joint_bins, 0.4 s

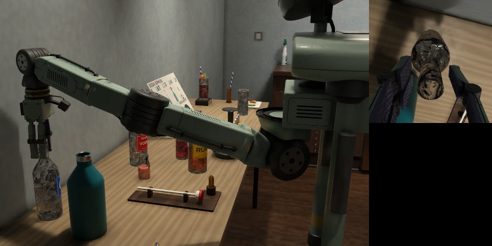R joints -31 110 89 47 -104 -105 -31, 873 66 209, 0 0 -100, 21 -98 0, 50. Torso joints 613. Base. Camera 218 948 558, 26 -93 -26, -96 -26 0

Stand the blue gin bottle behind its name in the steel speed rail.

129 128 128 126 128 127 129 20 128 128 128 128
